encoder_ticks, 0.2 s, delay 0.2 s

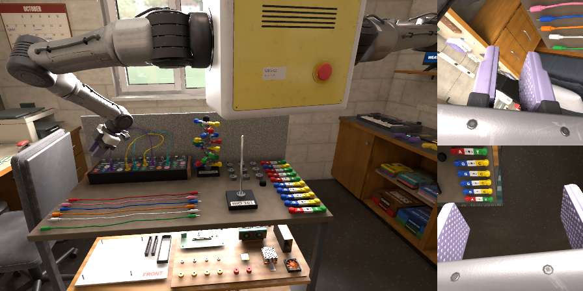R joints 124 84 -112 125 99 -98 40, 366 -420 471, 0 0 -100, 0 -100 0, 94. L joints 82 67 -123 103 46 -83 2, 414 539 191, 0 66 -75, -78 -47 -41, 24. Torso joints 509. Camera -514 268 528, 91 -23 -36, -25 -97 -1
3460,3008,772,3466,3178,934,2505,94,2983,2811,649,3217,2572,1099,2074,24,509

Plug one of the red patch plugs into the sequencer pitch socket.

3461,3008,773,3466,3179,932,2505,94,2911,2829,658,3170,2466,1112,1901,24,509
